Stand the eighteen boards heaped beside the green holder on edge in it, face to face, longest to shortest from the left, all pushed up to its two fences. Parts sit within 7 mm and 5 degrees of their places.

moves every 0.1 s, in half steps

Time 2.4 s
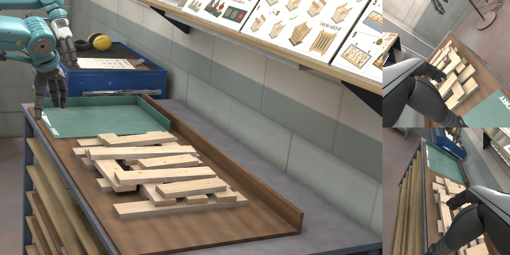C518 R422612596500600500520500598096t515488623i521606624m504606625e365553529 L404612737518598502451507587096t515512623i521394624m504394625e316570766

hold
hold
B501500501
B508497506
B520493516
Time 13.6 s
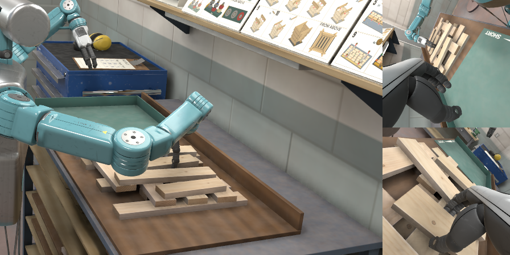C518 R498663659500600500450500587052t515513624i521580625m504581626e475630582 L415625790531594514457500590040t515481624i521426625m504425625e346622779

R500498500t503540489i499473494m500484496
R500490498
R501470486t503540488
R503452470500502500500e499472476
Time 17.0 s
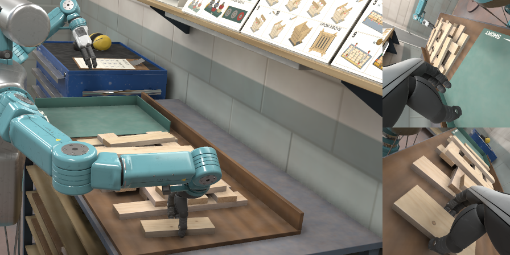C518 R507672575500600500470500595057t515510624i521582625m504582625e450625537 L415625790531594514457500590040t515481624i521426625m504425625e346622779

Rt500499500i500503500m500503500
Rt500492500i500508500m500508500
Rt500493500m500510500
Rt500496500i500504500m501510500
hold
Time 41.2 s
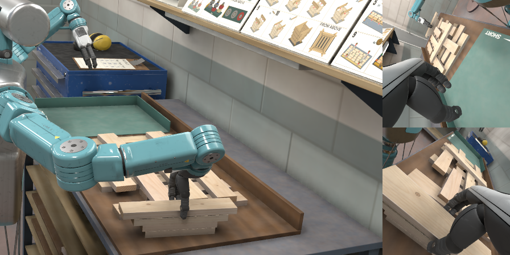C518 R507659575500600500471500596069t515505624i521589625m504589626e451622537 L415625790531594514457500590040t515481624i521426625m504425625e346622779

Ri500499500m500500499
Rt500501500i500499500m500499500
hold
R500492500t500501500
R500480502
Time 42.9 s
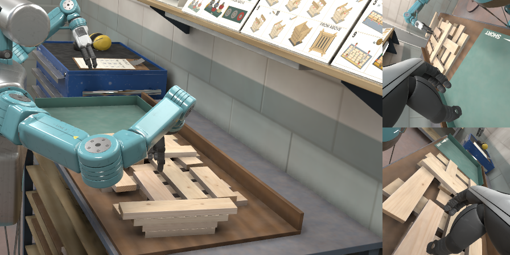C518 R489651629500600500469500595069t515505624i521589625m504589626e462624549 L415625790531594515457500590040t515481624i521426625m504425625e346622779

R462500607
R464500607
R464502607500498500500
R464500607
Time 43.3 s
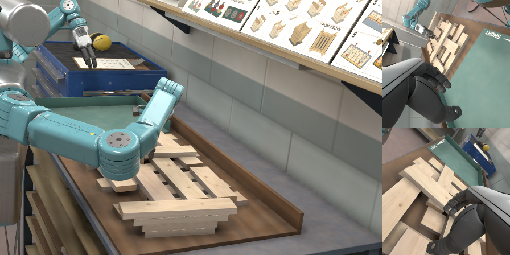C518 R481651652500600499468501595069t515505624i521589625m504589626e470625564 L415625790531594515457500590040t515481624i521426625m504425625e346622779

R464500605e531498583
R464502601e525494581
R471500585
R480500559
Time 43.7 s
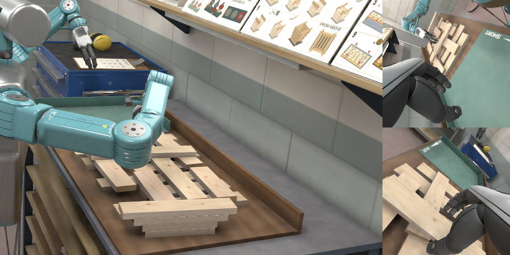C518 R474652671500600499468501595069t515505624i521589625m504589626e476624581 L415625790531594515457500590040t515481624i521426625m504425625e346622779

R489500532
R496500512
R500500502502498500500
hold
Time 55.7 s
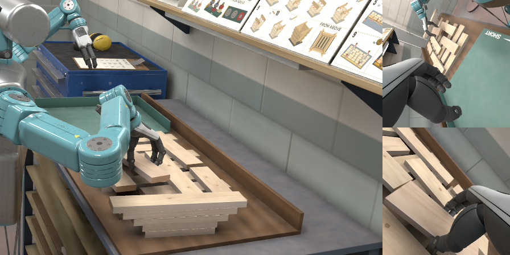C518 R479658637500600500581500559051t515513625i522579625m504579625e462624549 L415625790531594515457500590040t515481624i521426625m504425625e346622779

R441502590500462500500
R441502590500462500500
R443502592500462502500
R443500592502462502500
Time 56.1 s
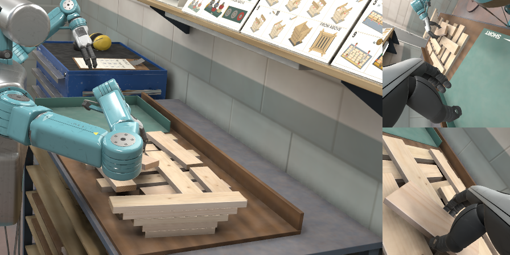C518 R466658657500600499561501579051t515513625i522579625m504579625e472627567 L415625790531594515457500590040t515481624i521426625m504425625e346622779

R441500590502462500500
R441502590502462500500e521502593
R441502592500462500500
R441500590500462500500
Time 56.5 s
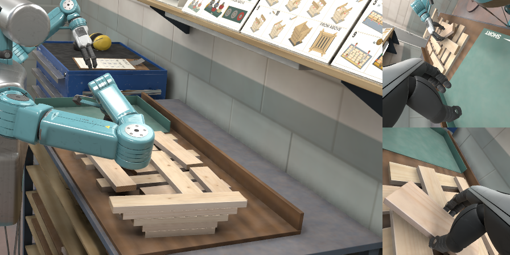C518 R454659676500600499537501593051t515513625i522579625m504579625e476628588 L415625790531594515457500590040t515481624i521426625m504425625e346622779

R441500590502462500500
R443502590502464500500
R443502590502464500500
R443500590502462500500
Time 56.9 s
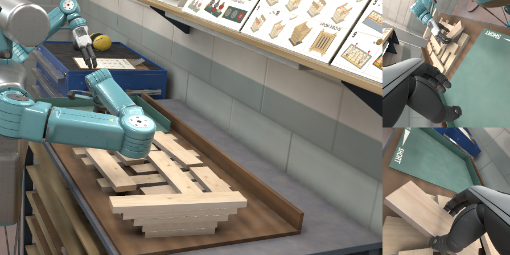C518 R441659696500600499510501600051t515513625i522579625m504579625e475629608 L415625790531594515457500590040t515481624i521426625m504425625e346622779

R443500590502462500500e477494589
R441500592500462500500e471492589
R441500592500462500500e463496589
R443502590502462502500e459494585
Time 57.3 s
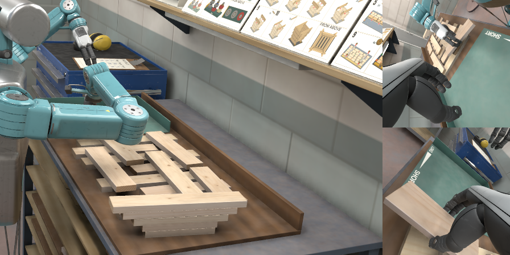C518 R428659715500600499481501598051t515513625i522579625m504579625e469627628 L415625790531594515457500590040t515481624i521426625m504425625e346622779

R445502588502464502500e457474578
R447506582502466500500e455456572
R458530566502474500500e460466555
R472552545502482500500e471496533
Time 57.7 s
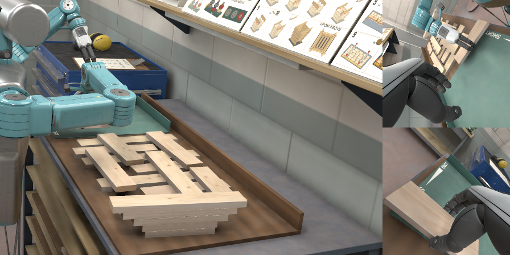C518 R418664731500600499460501592051t515513625i522579625m504579625e459621644 L415625790531594515457500590040t515481624i521426625m504425625e346622779

R489550524t504540488
R498534508
R502516500
R502504498502500500500
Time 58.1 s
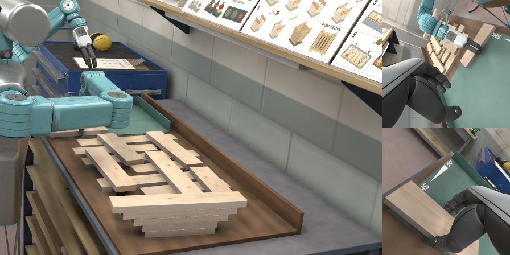C518 R417670733500600500458500591051t515513624i522579625m504579625e457624646 L415625790531594514457500590040t515481624i521426625m504425625e346622779

hold
hold
R500500500t503531493i499479496m500488497
Rt501511499i499493499m500496499
Rt500499500i500501500m500501500
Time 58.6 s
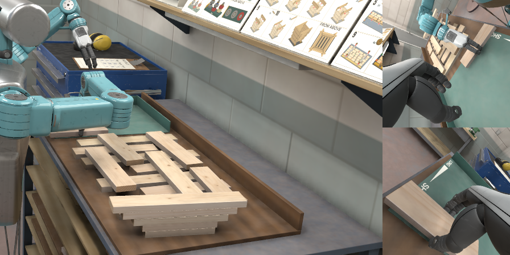C518 R417670733500600500458500591052t516512624i521579625m504579625e457624646 L415625790531594514457500590040t515481624i521426625m504425625e346622779

R500500500i500501500
Rt500499500i501502500m500502500
Rt500499500i500502500m500502500
Rt500495500i500506500m500506500
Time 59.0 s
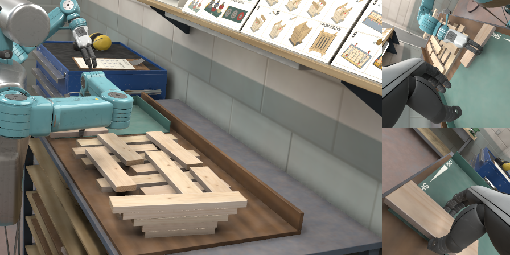C518 R417670733500600500458500591058t516509624i522582625m504582625e457624646 L415625790531594514457500590040t515481624i521426625m504425625e346622779

Rt500492499i500509500m500509500
Rt500495500i500506500m500506500
Rt500499500i500502500m500502500
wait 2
Rt500501500
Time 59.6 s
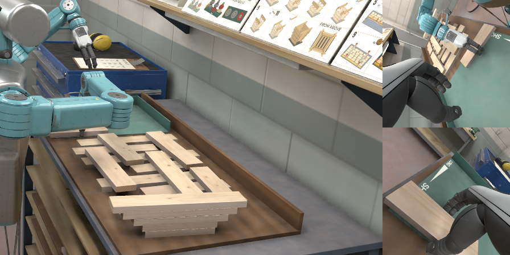C518 R417670733500600500458500591069t515504624i522589625m504589625e457624646 L415625790531594514457500590040t515481624i521426625m504425625e346622779

R500494500
R502484498
R512466490500504500500
R527452479500512500500e523460475
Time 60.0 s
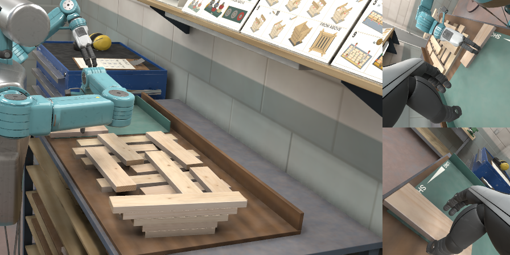C518 R419665731500600500460500592069t515505624i522589625m504589625e458622645 L415625790531594514457500590040t515481624i521426625m504425625e346622779

R550464460500520500500e538458453
R568484442498528500500e549472432
R581496431498532500500e551486420
R583496429500534500500e545490418
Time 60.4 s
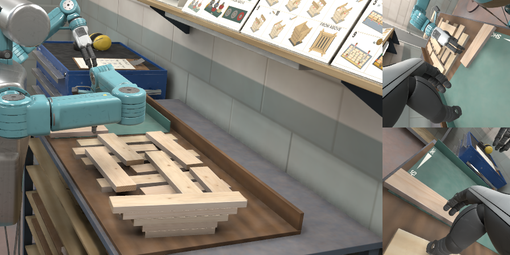C518 R434661719501600500480500598069t515505624i522589625m504589625e468615632 L415625790531594514457500591040t515481624i521426625m504425625e346622779

R585496429500536500500e539490413
R585494429498536500500e533490413
R585496429498536500500e525490417
R585496429500534500500
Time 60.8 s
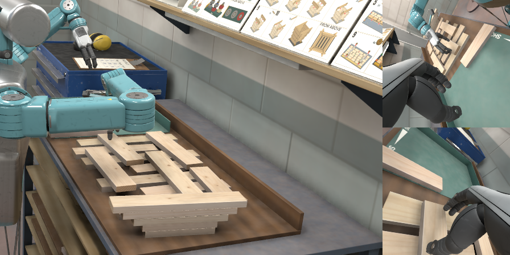C518 R452660704500600500507500600069t515505624i522589625m504589625e475614613 L415625790531594514457500591040t515481624i521426625m504425625e346622779

R585496427500534500500
R585496427498536500500
R585496429498536500500
R585496429498534500500e501494426
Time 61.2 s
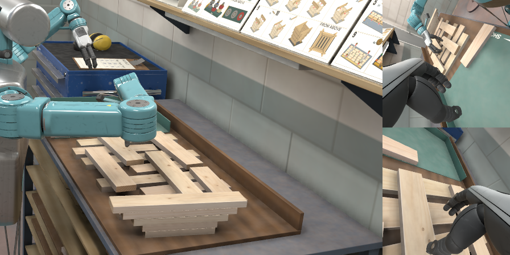C518 R470659688500600500532500595069t515505624i522589625m504589625e477614595 L415625790531594514457500591040t515481624i521426625m504425625e346622779

R583496429500534500500e497494430
R585494429500536500500e492496434
R585494429498536500500e490498440
R585496429498536500500e490500448
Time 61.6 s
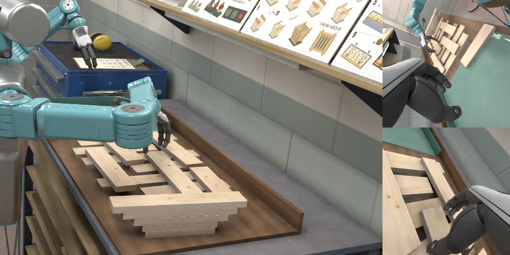C518 R488658673500600500556500583069t515505624i522589625m504589625e476613581 L415625790531594514457500590040t515481624i521426625m504425625e346622779

R585496429500536500500e488498448
R585496429500534500500
R585494429500534498500
R585496429498536498500
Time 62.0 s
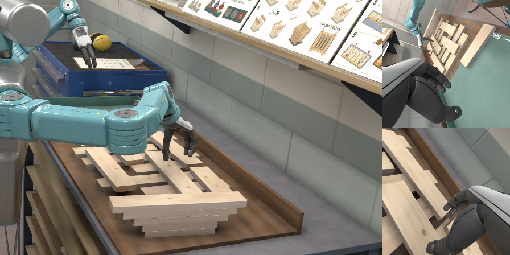C518 R506657658500600500575500566069t515505624i522589625m504589625e473613570 L415625790531594514457500591040t515481624i521426625m504425625e346622779

R585496429498536500500
R583496429500534500500
R581496431500534500500e493496482
R574496437500532500500e496492492
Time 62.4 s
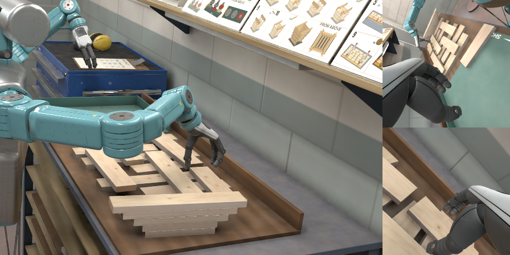C518 R524656643499600500589501545069t515505624i522589625m504589625e471613565 L415625790531594514457500590040t515481624i521426625m504425625e346622779

R558496452500524498500
R535498469498514498500
R517500487498508498500
hold
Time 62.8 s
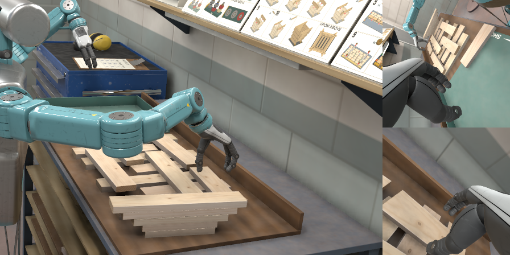C518 R530656637500600500593500536069t515505624i522589625m504589625e471613565 L415625790531594514457500590040t515481624i521426625m504425625e346622779

R500498500500500500500
hold
hold
R500530500
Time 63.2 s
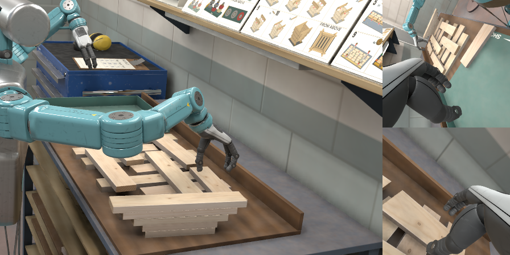C518 R530656637500600500593500536069t515505624i522589625m504589625e471613565 L415625790531594514457500590040t515481624i521426625m504425625e346622779

R500556500
R500556498
R500538498
R500520500
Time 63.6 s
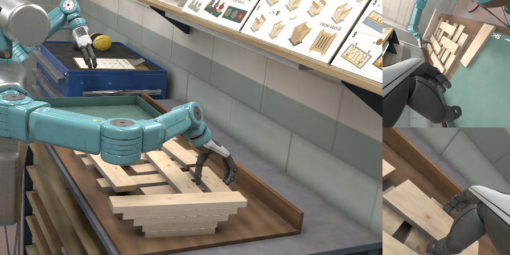C518 R530666636500600500593500536069t515505624i522589625m504589625e471617564 L415625790531594514457500590040t515481624i521426625m504425625e346622779

hold
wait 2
Rt500506500i499495500m500495500
R500502500
Ri500495500m500495500
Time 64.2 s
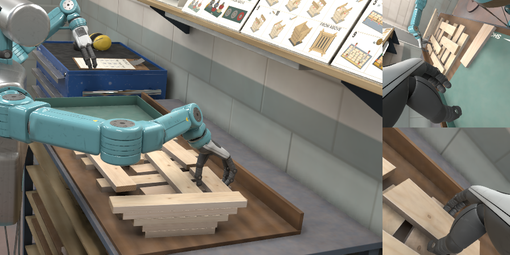C518 R530667637500600500593500536061t515509624i521585625m504585626e471618564 L415625790531594514457500590040t515481624i521426625m504425625e346622779

Rt500505500i500495500m500495500
Rt500504500i500495500m500495500
Rt500499500i500495500m500495500
Rt500507500m500498500
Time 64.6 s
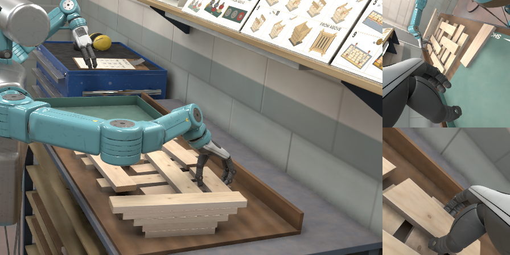C518 R530667637500600500593500536055t515510624i521581626m504581626e471618564 L415625790531594514457500590040t515481624i521426625m504425625e346622779

Rt501523497i500487498m500494498
Rt503538491i499479496m500490497
Rt503540489i499476495m500487497
R500496500t503541488i499474494m500485496
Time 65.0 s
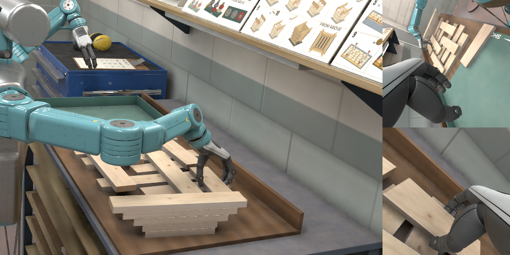C518 R530667637500600500593500536052t515513624i521580625m504580625e471618564 L415625790531594514457500590040t515481624i521426625m504425625e346622779

R498490502
R490468510500496500500
R475450521500490500500
R454454540500480500500e502478506
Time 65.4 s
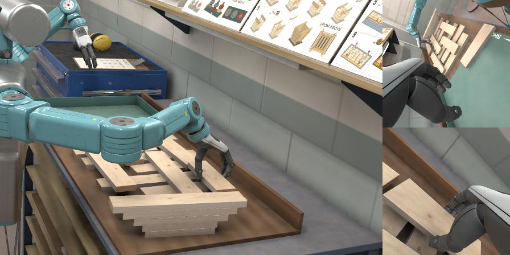C518 R528661639500600500592500539051t515514624i521580625m504580625e471616564 L415625790531594514457500590040t515481624i521426625m504425625e346622779

R434472556500472500500e504484510
R424488565500468500500e505490514
R417498569500466500500e507498518
R417502571500466500500e509496524
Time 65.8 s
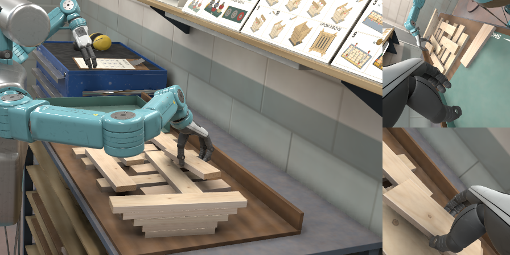C518 R512658652501600500581500558051t515514624i521580625m504580625e472613567 L415625790531594514457500591040t515481624i521426625m504425625e346622779

R417502571500464502500
R417502571500464502500
R417502571500466502500
R417500569500466500500
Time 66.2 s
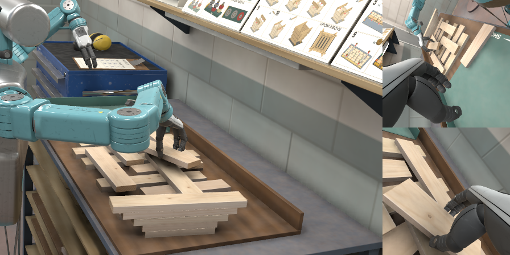C518 R495658667500600499563500577051t515514624i521580625m504580625e475613575 L415625790531594514457500590040t515481624i521426625m504425625e346622779

R415500569502466500500e510496550
R415502571502466500500e510494556
R417502571500466502500
R417502571500464502500
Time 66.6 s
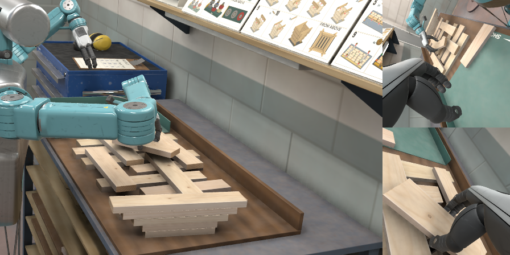C518 R477659682500600500542500591051t515514624i521580625m504580625e477613588 L415625790531594515457500590040t515481624i521426625m504425625e346622779

R417500571500464500500
R417500569500466500500
R417500569502466500500e493496576
R417500571502466500500
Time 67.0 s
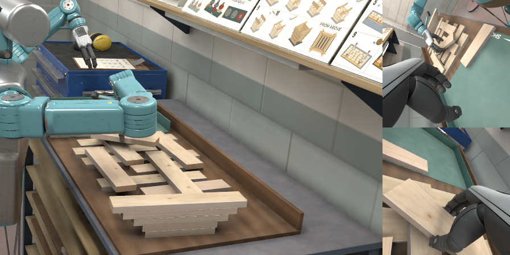C518 R459659697500600500517500599051t515514624i521580625m504580625e477613604 L415625790531594515457500590040t515481624i521426625m504425625e346622779

R417500571500466500500
R417502571500466500500
R417502569502464502500
R417500569502464502500
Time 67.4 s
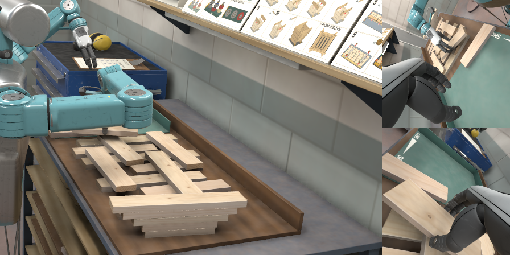C518 R441659712500600500491501600051t515514624i521580625m504580625e472614622 L415625790531594514457500590040t515481624i521426625m504425625e346622779

R417500569500466500500e461502585
R417502569500466500500e453502586
R421504567502468500500e449508580
R436514556502474500500
